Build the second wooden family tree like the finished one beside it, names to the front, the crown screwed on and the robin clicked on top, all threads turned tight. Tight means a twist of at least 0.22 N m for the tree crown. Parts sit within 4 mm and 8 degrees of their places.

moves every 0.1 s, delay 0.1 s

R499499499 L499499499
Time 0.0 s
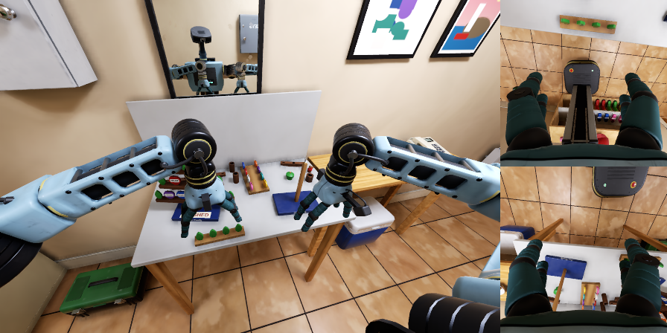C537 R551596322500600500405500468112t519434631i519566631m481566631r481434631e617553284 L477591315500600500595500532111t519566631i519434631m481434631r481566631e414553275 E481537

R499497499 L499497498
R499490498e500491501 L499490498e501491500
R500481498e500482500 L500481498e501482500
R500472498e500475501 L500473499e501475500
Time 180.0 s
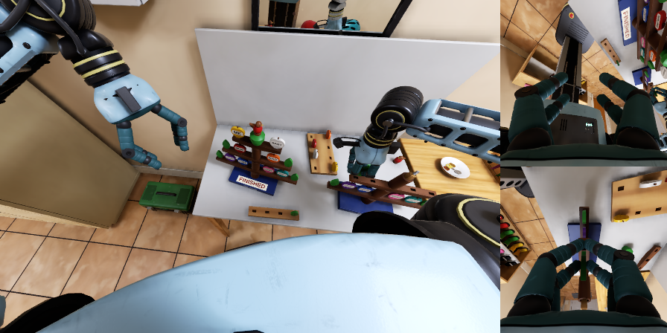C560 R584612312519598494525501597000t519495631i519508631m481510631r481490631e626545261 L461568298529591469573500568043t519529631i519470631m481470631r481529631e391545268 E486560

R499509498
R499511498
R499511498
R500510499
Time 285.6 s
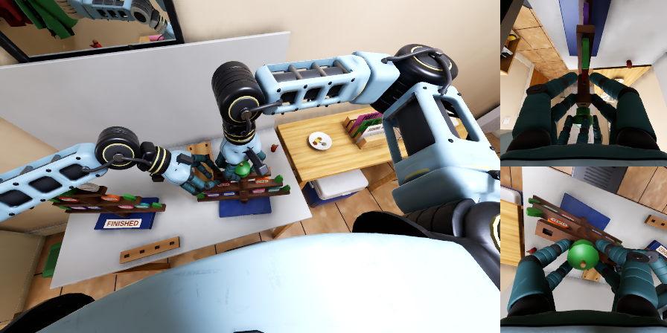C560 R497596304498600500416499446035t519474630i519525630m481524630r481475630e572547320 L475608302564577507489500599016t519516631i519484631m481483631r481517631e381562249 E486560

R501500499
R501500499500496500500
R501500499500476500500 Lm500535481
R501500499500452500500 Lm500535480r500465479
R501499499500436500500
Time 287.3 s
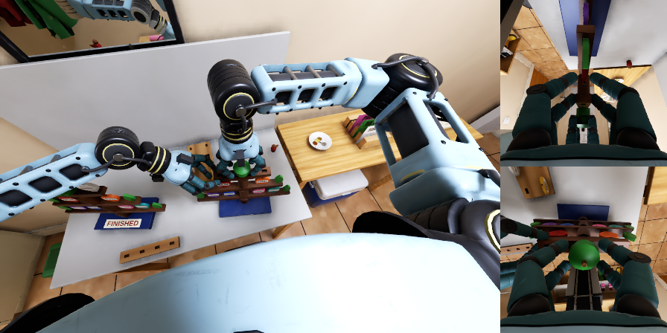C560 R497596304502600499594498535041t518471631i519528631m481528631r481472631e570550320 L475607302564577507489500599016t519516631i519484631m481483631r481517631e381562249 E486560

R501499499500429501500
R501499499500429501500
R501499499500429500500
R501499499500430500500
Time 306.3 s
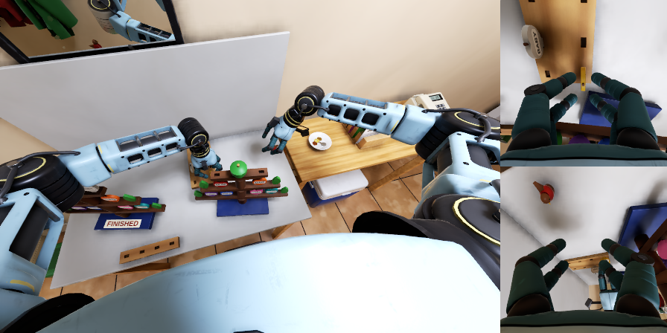C560 R520629349458591502495500400048t519468631i519533631m481532631r481468631e603565302 L462646329500600500596500528020t519518631i519482631m481482631r481518631e408570279 E486560

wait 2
R498499499
hold
R498499499 L499499498
hold
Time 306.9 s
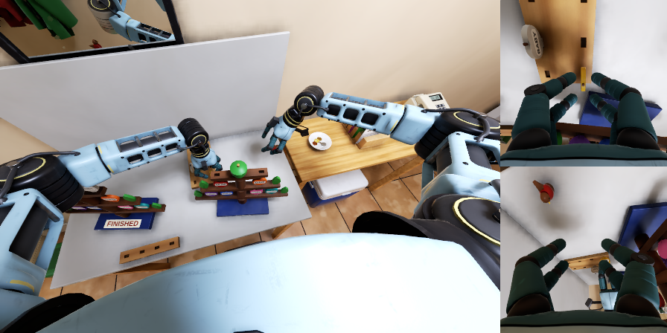C560 R520629349458591502495500400048t519468631i519533631m481532631r481468631e603565302 L462646329500600500596500528020t519518631i519482631m481482631r481518631e408570279 E486560

hold
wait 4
L500502499
L500505499
L500510499
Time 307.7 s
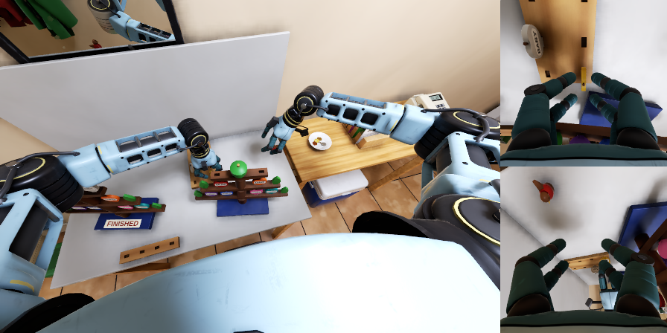C560 R520629349458591502495500400048t519468631i519533631m481532631r481468631e603565302 L462647329500600500596500528020t519518631i519482631m481482631r481518631e408570279 E486560

L499514499
L500516499
L500516499
L499513499
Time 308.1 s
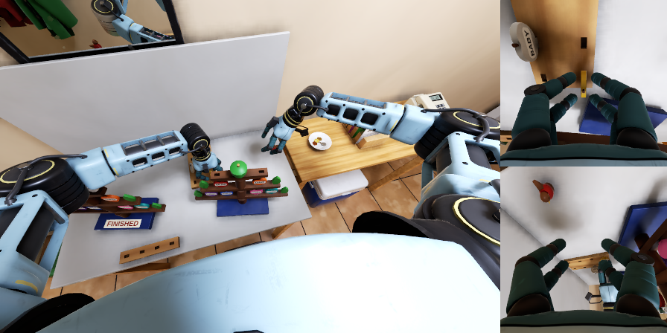C560 R520629349458591502495500400048t519468631i519533631m481532631r481468631e603565302 L462652329500600500596500528020t519518631i519482631m481482631r481518631e409572279 E486560

L499509499
L499504499
hold
hold
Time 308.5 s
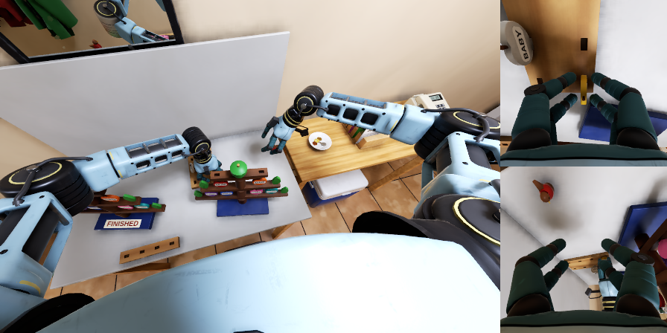C560 R520629349458591502495500400048t519468631i519533631m481532631r481468631e603565302 L462655329500600500596500528020t519518631i519482631m481482631r481518631e410574278 E486560

Lt500495500i500505500m500505500r500496500
hold
Lt500495500i500505500m500505500r500496500
Lt500495500i500505500m500505500r500496500
Lt500495500i500505500m500505500r500496500
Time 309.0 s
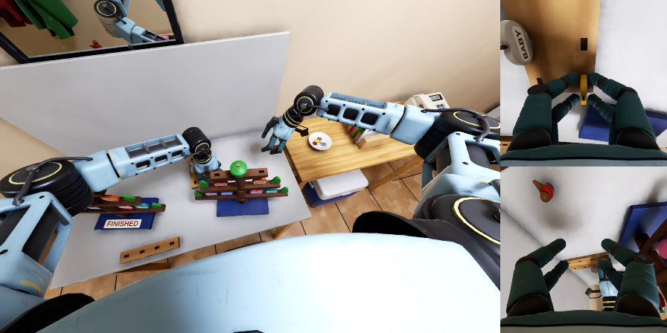C560 R520629349458591502495500400048t519468631i519533631m481532631r481468631e603565302 L462655329500600500596500528011t519513631i519486631m481487631r481514631e410574278 E486560

Lt500495500i500505500m500505500r500496500
Lt500501500i500501500m500503500r500495500
Lt500491496i500515493m500514493r500486494
Lt500481489i500529482m500528482r500473483
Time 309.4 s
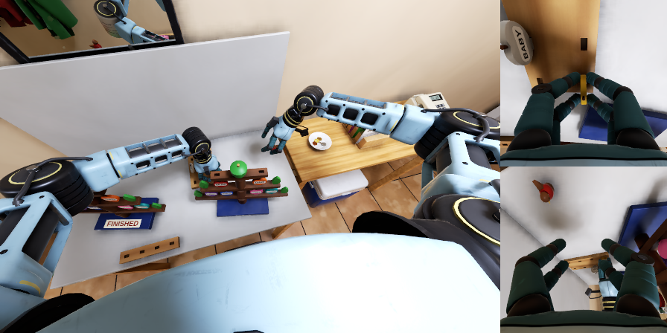C560 R520629349458591502495500400048t519468631i519533631m481532631r481468631e603565302 L462655329500600500596500528005t519510632i519489632m481490632r481511631e410574278 E486560

Lt500474484i500537473m500537472r500464474
hold
L500496499r500466475
L500492499
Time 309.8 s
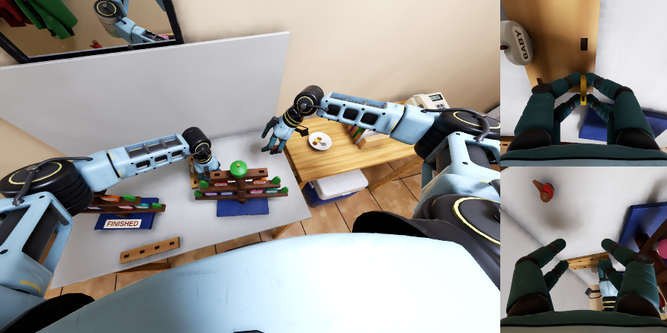C560 R520629349458591502495500400048t519468631i519533631m481532631r481468631e603565302 L462655329500600500596500528001t519508630i519491631m481492631r481509630e410574278 E486560

L500486499
L499482499
L499483499
L499487499
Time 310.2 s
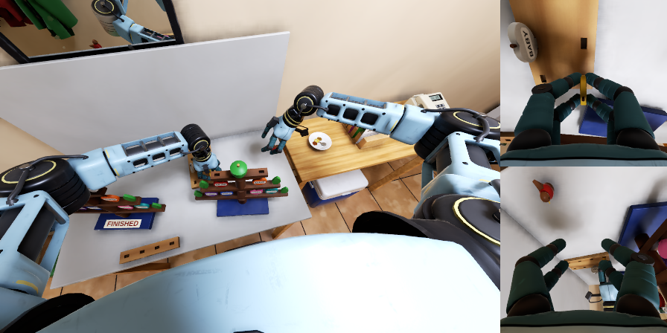C560 R520629349458591502495500400048t519468631i519533631m481532631r481468631e603565302 L462651329500600500596500528001t519508630i519491631m481492631r481509630e409572278 E486560

L500492499
hold
hold
hold
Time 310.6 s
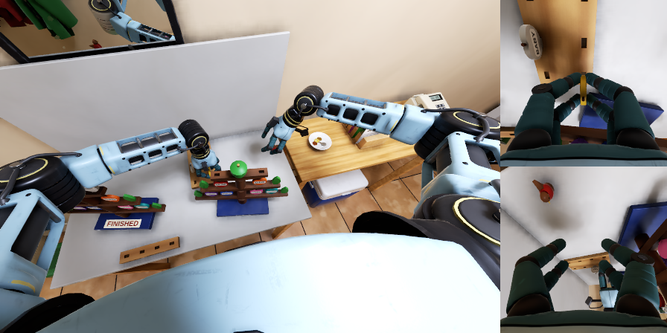C560 R520629349458591502495500400048t519468631i519533631m481532631r481468631e603565302 L462648329500600500596500528001t519508630i519491631m481492631r481509630e408570279 E486560

L501494498500504500500
L502485497500510500500
L505472497501519500500
L508461496501528500500
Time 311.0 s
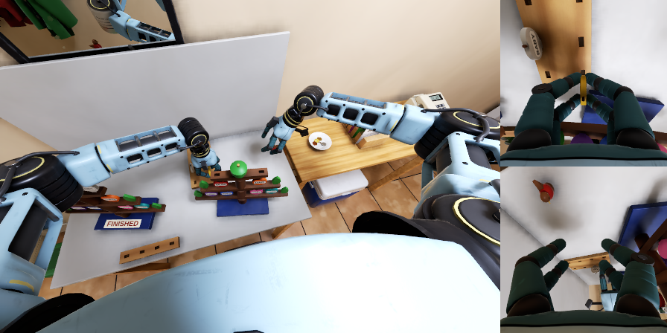C560 R520629349458591502495500400048t519468631i519533631m481532631r481468631e603565302 L463644328500600500598500520001t519508630i519491631m481492631r481509630e408569279 E486560

L511449496501536501500e498473506
L513441495500541501500e501468508
L514437494500544501500
L515436491499545501500
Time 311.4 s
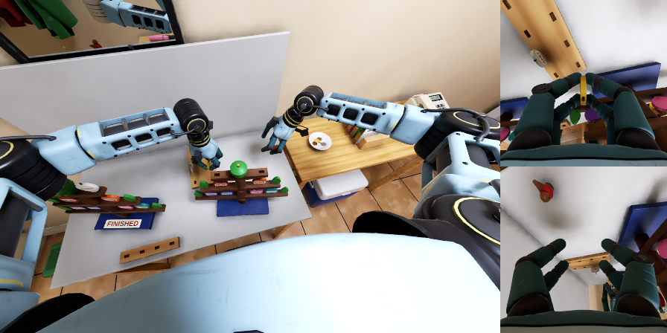C560 R520629349458591502495500400048t519468631i519533631m481532631r481468631e603565302 L467626327500600502597501475001t519508630i519491631m481492631r481509630e407561280 E486560

L515438486499546501500
L516440480499546501500t500477486
L517445471499547501500
L517450464500547501500
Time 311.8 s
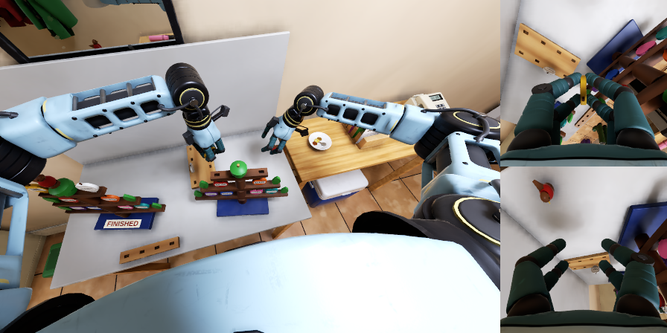C560 R520629349458591502495500400048t519468631i519533631m481532631r481468631e603565302 L472604322499600502568502427001t519508630i519491631m481492631r481509630e407550282 E486560

L517460460500544501500
L516470460499539501500
L513483466499531500500
L509493474499522500500
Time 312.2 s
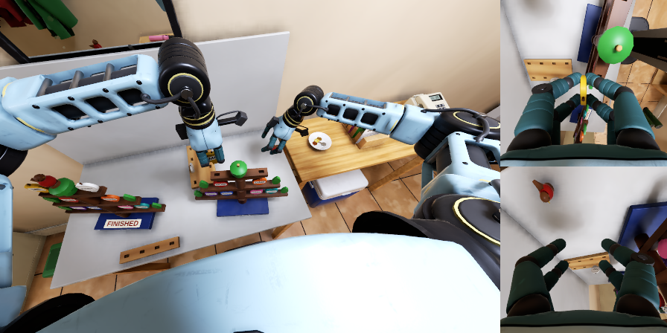C560 R519629349458591502495500400048t519468631i519533631m481532631r481468631e603565302 L479590307499600503517503401001t519508630i519491631m481492631r481509630e407543282 E486560

R499499499 L505501484499513500500
L502504492
hold
L500502498
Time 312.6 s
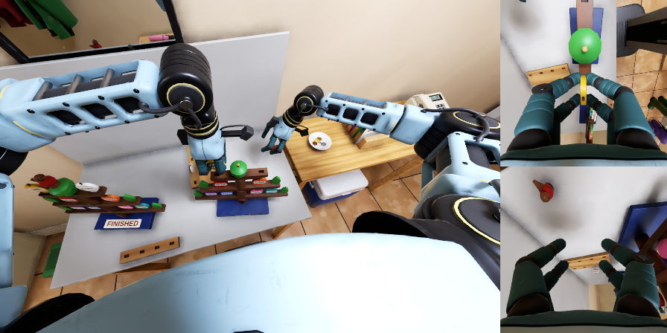C560 R519628349458591502495500400048t519468631i519533631m481532631r481468631e603565302 L481590304499600502505502400001t519508630i519491631m481492631r481509630e408543282 E486560

hold
hold
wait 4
L499501498
L498504498
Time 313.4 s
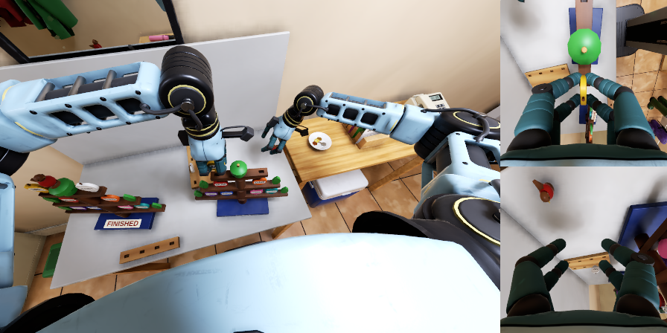C560 R519628349458591502495500400048t519468631i519533631m481532631r481468631e603565302 L481591303499600502506502400001t519508630i519491631m481492631r481509630e408543282 E486560

L498508498
L498510497
L499511498
L499510498
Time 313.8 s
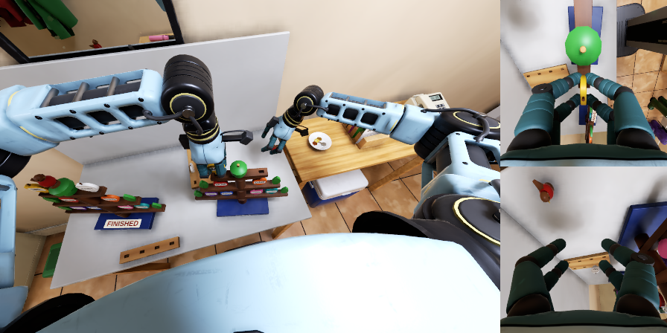C560 R519628349458591502495500400048t519468631i519533631m481532631r481468631e603565302 L480594303499600502505502400001t519508630i519491631m481492631r481509630e407545282 E486560

L500507499
L499505498
hold
hold
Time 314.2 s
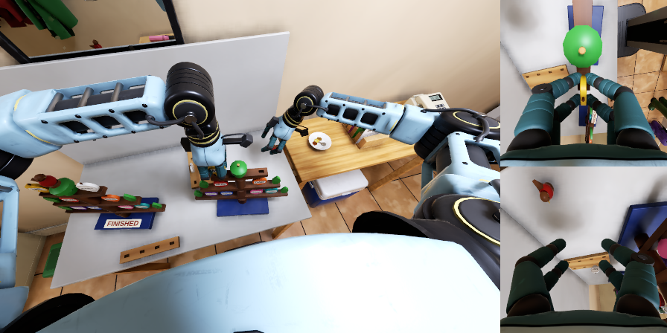C560 R519629349458591502495500400048t519468631i519533631m481532631r481468631e603565302 L480595303499600503506503400001t519508630i519491631m481492631r481509630e407546282 E486560

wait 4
L500503499
L500501499
L499497499
L499494499t500478487r500466474
L500490499
L500488498
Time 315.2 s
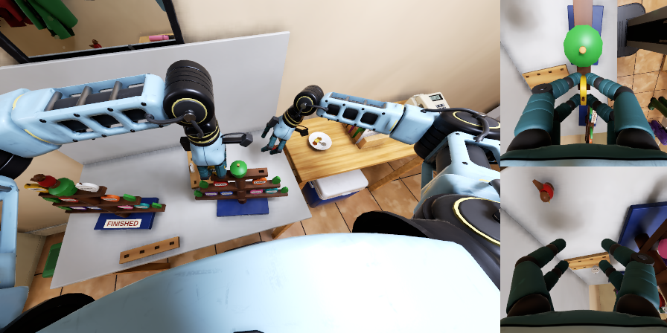C560 R519628349458591502495500400048t519468631i519533631m481532631r481468631e603565302 L480594303499600502506502400001t519508630i519491631m481492631r481509630e407545282 E486560

L500490498
L499493498
hold
hold
